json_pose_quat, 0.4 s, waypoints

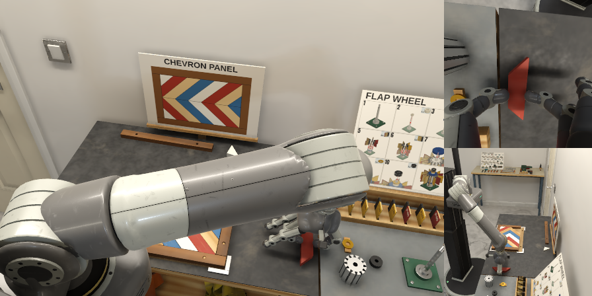R 520 -352 877, -1 6 -100, -23 97 6, 27, tips 0 -28 158, 30 114 165, 0 22 160, -30 114 166. Base. Camera -117 -325 1794, 68 26 -69, 38 -92 3
{"arm": {"position": [0.520, -0.352, 0.877], "rotation": [0.004, 0.114, -0.993, -0.031], "gripper": 0.027, "thumb": [0.000, -0.028, 0.158], "index": [0.030, 0.114, 0.165], "middle": [0.000, 0.022, 0.160], "ring": [-0.030, 0.114, 0.166]}, "base": [0.000, 0.000, 0.000]}

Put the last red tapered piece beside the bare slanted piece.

{"arm": {"position": [0.516, -0.288, 0.925], "rotation": [-0.003, -0.071, -0.997, -0.035], "gripper": 0.012, "thumb": [0.000, -0.026, 0.157], "index": [0.030, 0.111, 0.168], "middle": [0.000, 0.019, 0.159], "ring": [-0.030, 0.115, 0.164]}}
